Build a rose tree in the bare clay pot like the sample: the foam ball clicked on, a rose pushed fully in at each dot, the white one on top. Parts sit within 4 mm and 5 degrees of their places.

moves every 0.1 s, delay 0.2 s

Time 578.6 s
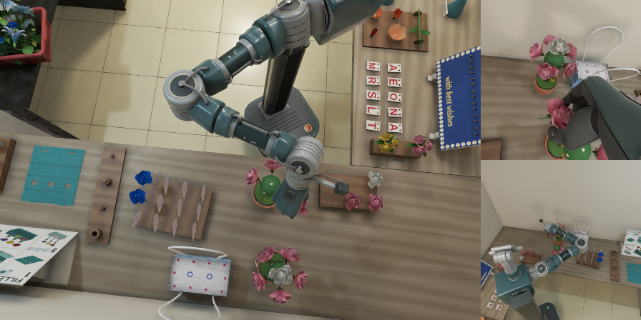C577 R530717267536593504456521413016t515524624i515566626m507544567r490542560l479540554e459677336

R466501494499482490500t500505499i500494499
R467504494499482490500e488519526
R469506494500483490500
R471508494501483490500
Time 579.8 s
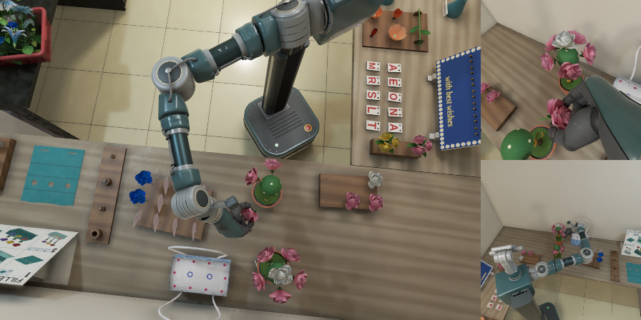C577 R500729263554570546535530411015t515525624i515564625m507544568r490542560l479540554e454684345

R499517505505484493500r500501498l500501498
R503515505505486494500m500500498
R504512506503490496500
R504508506502493497500
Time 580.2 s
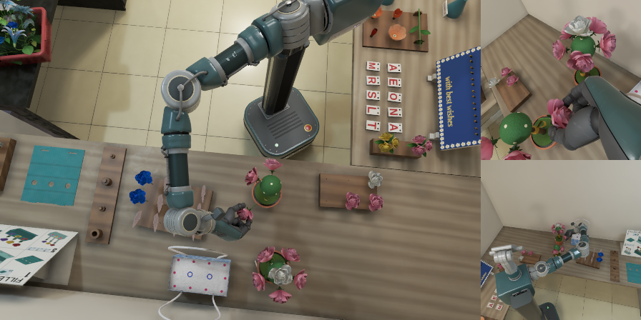C577 R499735264550562560554532422014t515525624i515564625m507544565r490542558l478541553e461679334

Rt501505499i501495499e507506492
Rt500505499i500496499m500500502r500499501l501500501e504506495
R501499502500500500500
Rm500500502r500499502l500499502
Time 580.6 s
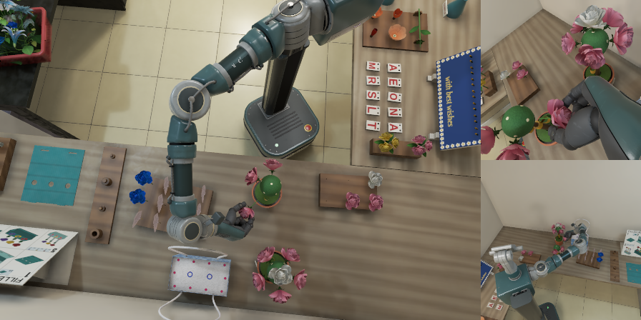C577 R500737265548560564560532426014t515525624i515564625m507544566r490542559l479541553e464679330

Ri501495499m500500502e503506497
hold
hold
hold
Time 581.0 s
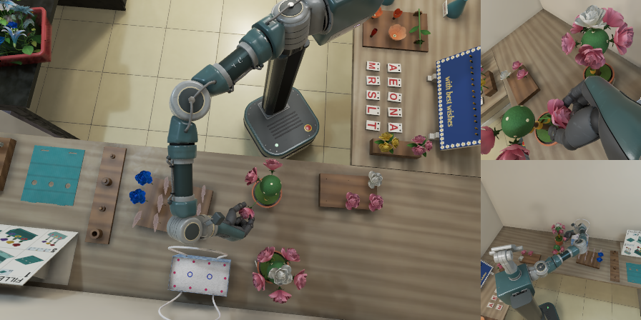C577 R500737265548560564560532426014t515525624i515564626m507544568r490541560l478540555e464679330

hold
hold
R501498503
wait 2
R500499503
hold
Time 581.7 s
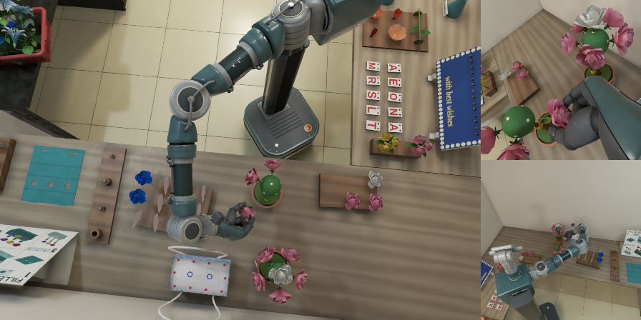C577 R500737265548560564560532426014t515525624i515565626m507544568r490541560l478540555e464679331

hold
R507501507498498503500
R514504512495497505500
R515504515496498504500
R512504514498499502500
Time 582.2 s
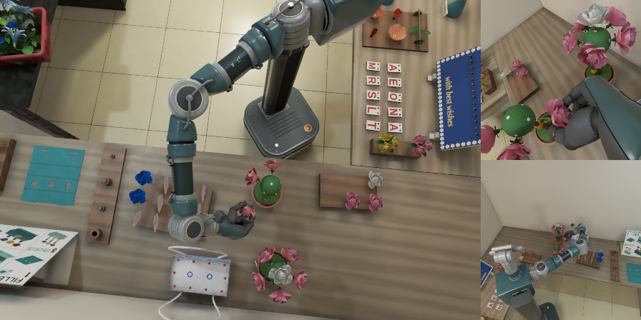C577 R502738267544563564560532427014t515525624i515565626m507544568r490541560l478540555e462679333

R509503511
R507503508
R506501507t501504499
R505500506
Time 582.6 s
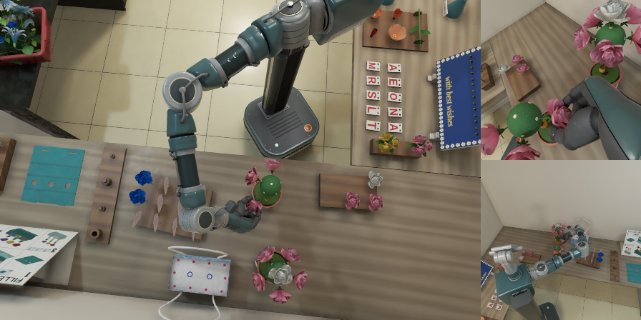C577 R506740271542565563560532427014t515525624i515565626m507544568r490541560l478540555e459680336

hold
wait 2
R502498501t501505499l501500500
R503497500499498500500
R504498501m500500499
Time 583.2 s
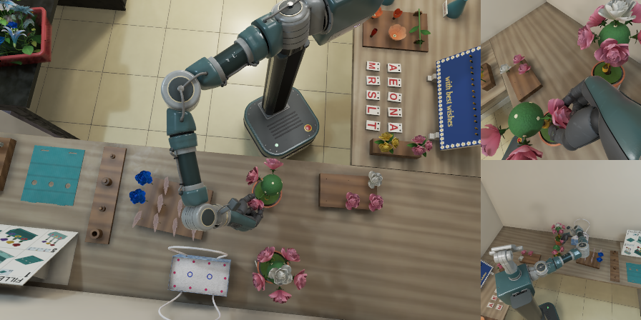C577 R507740272543565563560532427014t515526624i515564626m507544568r490541560l478540555e459681337

R504499504t501504500i500496499
R504501506m499500500
R504501506
R503501505m500500501
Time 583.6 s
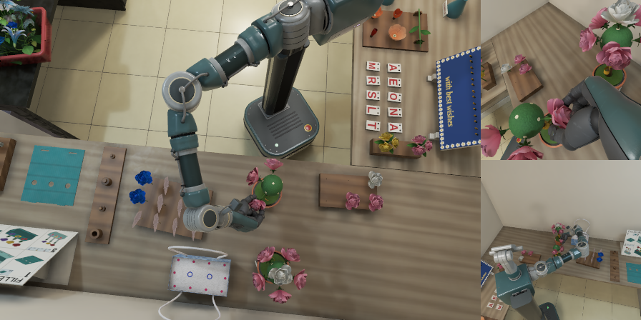C577 R508740272541566563562531428013t516526624i515564625m507544567r490541560l479540555e459681337

Rt501506499i501494499
Rt501507499m501500500r500500499
Rt500507498m500500499l500501499
Ri501493498r500501499
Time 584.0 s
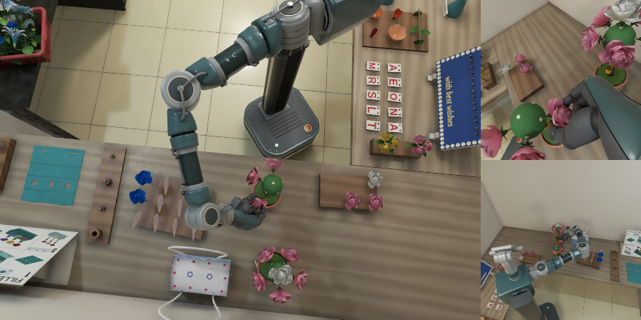C577 R509740273541566563561531427013t516526624i515563626m507544567r490541560l478541554e458681337

R500499502
R499499500
R497500497
R495500495
R494499495t500506499i500495499
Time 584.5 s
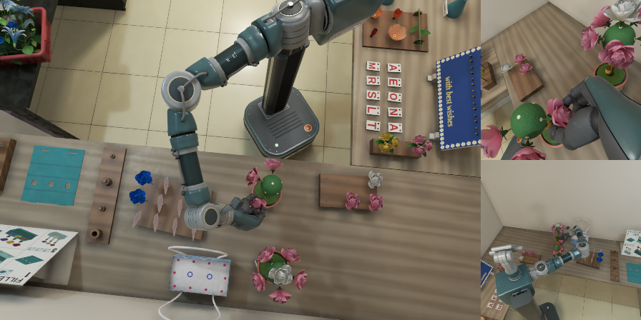C577 R508741272542565563562531427012t515526624i515563625m507544566r490542559l478541554e459681336

R495498495
R495496495t500505499i500496499m500500501
R495496496r500499501l501499501
R496494499t501506499i501495499
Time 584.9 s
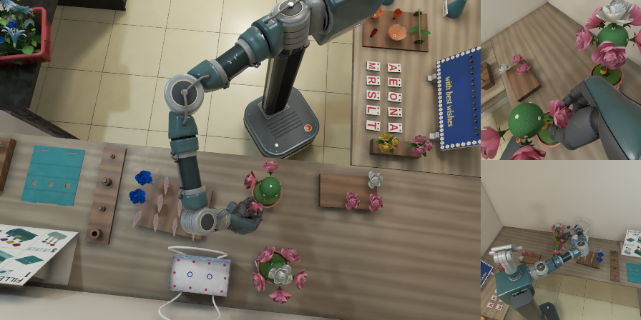C577 R506740269542565563561531427012t515526624i515563626m507544566r490542559l478541554e461680334

R498491503
R499490506
Rt500506499r500501499l500501499
Ri501494498
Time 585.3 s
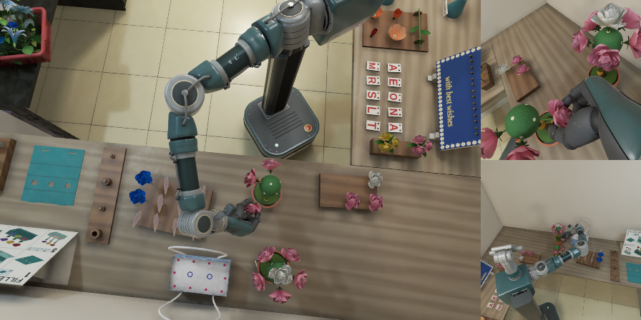C577 R504737269542566563561531427012t516527624i516563626m507544567r490541560l479540554e460680335

hold
Rm500500499
R501499502
Rr500500499
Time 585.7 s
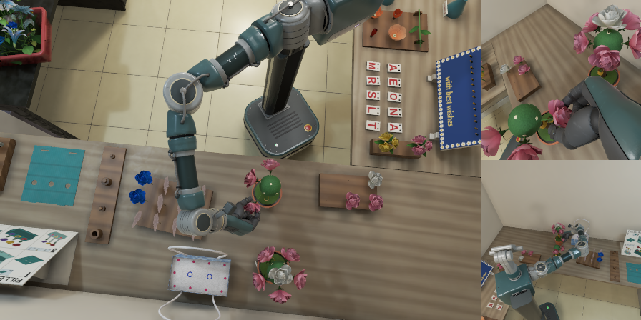C577 R505737269541566563561531427012t516527624i516563625m507544566r490542559l479541554e460680335

R502499502501500499500
R503501502504499497500t500507499
R505503502505498495500
R505504502506497495500t500505499i500495499
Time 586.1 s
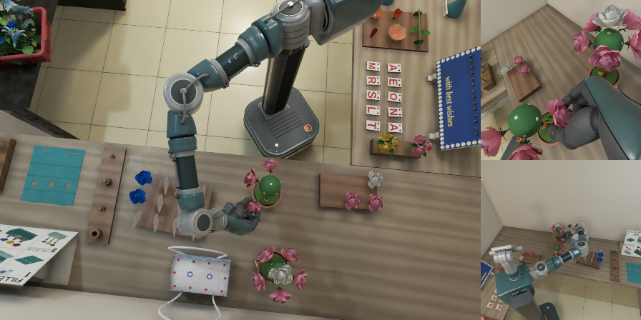C577 R505737269542563565562531428012t516527624i516563625m507544566r490542559l479541553e461680334

R505503502504498496500m500500501
R504502503502499498500i500495499r500500501
R503500505
R504499506e499504501
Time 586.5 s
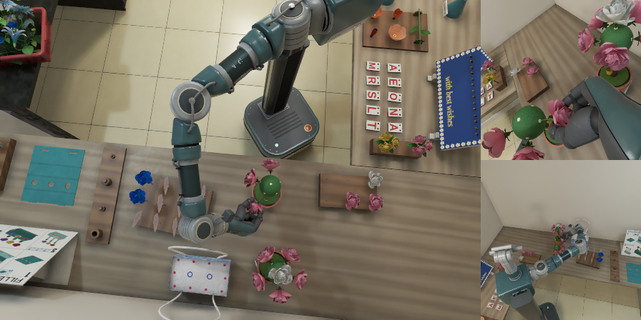C577 R507739269544557570566532432012t516527624i515563625m507544566r490542559l479541553e464680330

R503499505
R502499503
hold
hold
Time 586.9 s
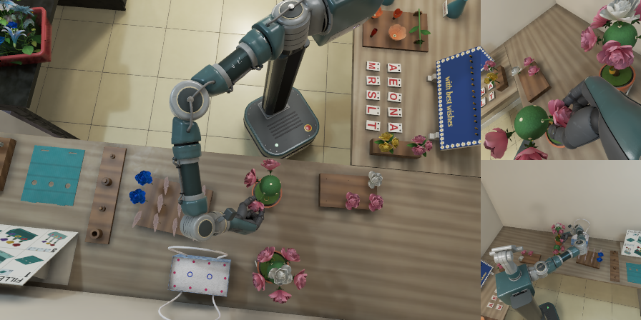C577 R508739271544557570566532432012t516527624i515563626m507544566r490542559l479541553e463681331

hold
R499500502500501499500
R497501501500502499500
R498501502
R502499504
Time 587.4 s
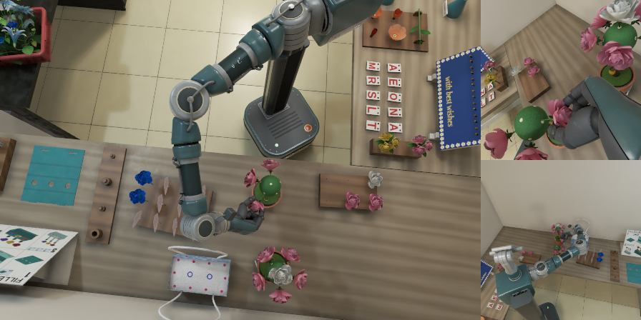C577 R508739270545557569566532432012t516527624i515563626m507544566r490542559l479541553e463681331

R505499506
R505499506
R504500506
R503500506
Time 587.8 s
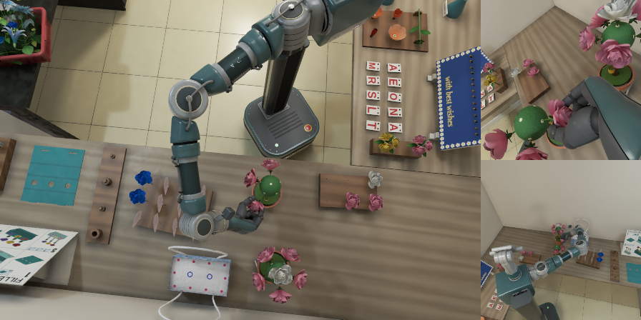C577 R508739271545556569565531431012t516527624i515563626m507544566r490542559l479541553e462681332

R503500505
R502500504
Rt499506499i501494499
hold
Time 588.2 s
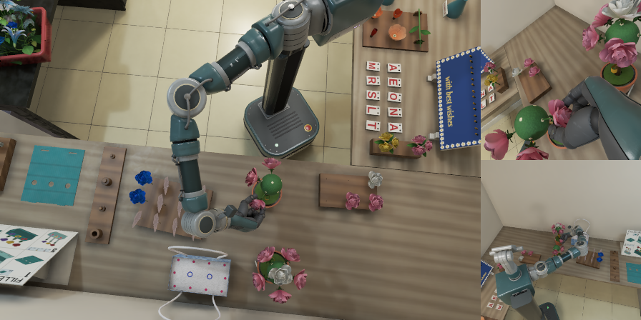C577 R509740272546556569565531431012t516527624i515563626m507544566r490542559l479541553e461681333

Ri501494498r500500499
R502499503500499501500t499506498i501493498
R504498503499496502500
R506498504498496503500m500500499
R506500506l500500499
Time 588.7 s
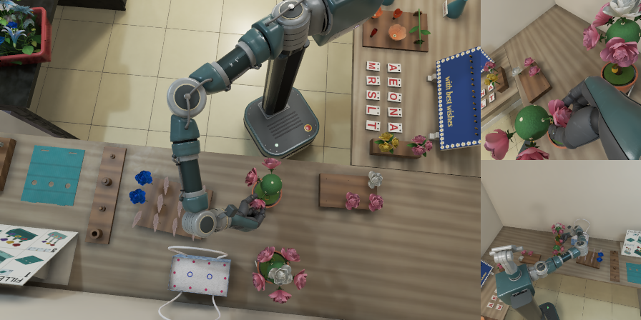C577 R510740273542558570567532433012t515527624i516563625m507544566r490542559l479541553e462681333

R505502508t500507498
R504503509500499500500r499500499
R505503508
R505502507
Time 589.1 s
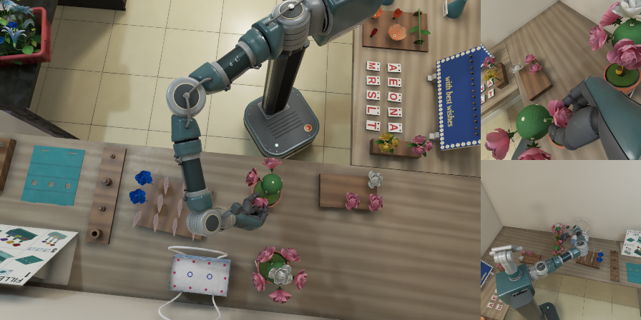C577 R511740274541559570567532433011t515527624i516562625m507544565r490542558l478541553e461681334

R504501506
R503501506
hold
hold
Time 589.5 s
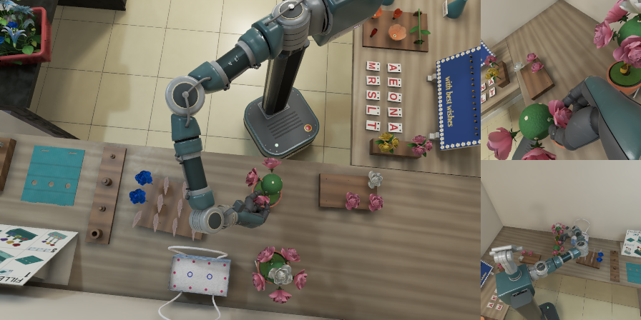C577 R512741276541559570567532434011t515527624i516562625m507544565r489542558l478541553e460682334

hold
R499500499502500500500
R498500496504501499500
R498500497503504499500
R497499500501508499500
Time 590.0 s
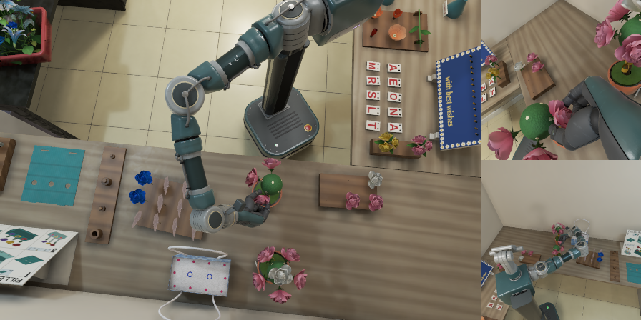C577 R512742275541556571567534434011t515527624i516562625m507544565r489542558l478541553e462681333

R494498506500513500500
R493498509500516500500e482501526
R492499510500519500500e480502530
R493499509500520500500e481502532
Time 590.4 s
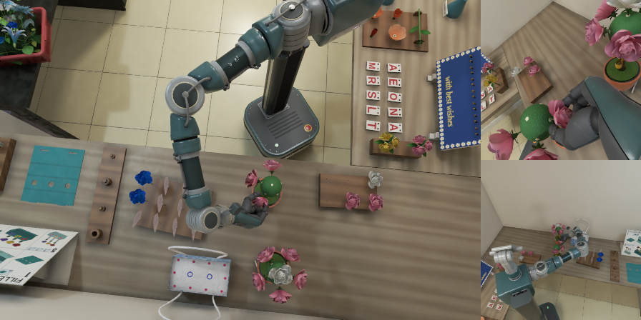C577 R511742275550555566559535427011t515527624i516562625m507544565r489542558l478541553e457682340

R494500510500520500500
R494499511499519500500
R495499512499520500500
R495499512500520500500
